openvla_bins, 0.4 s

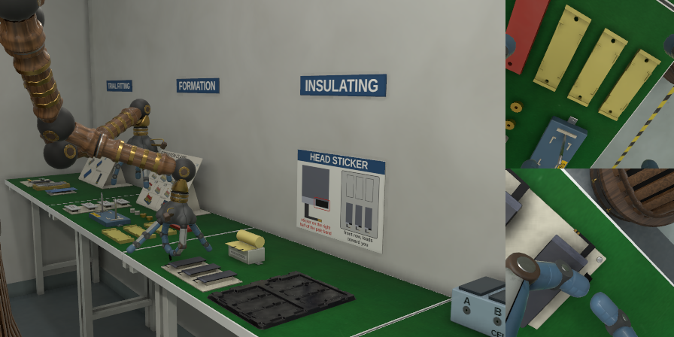R -272 283 1792, -16 98 10, -57 -17 80, 9, tips 0 -14 163, 146 0 158, 0 15 163, -146 0 158. L -445 45 2171, 0 99 15, 34 14 -93, 195, tips 0 110 179, 110 0 179, 0 -110 179, -110 0 179. Camera 591, 0 -99 -15

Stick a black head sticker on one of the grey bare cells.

131 128 124 128 128 128 2 128 132 128 128 128 128 128 124 128 128 128 128 128 128 128 128 128 128 255 128 128 128 128 128 128 128 128 128 128 128 128
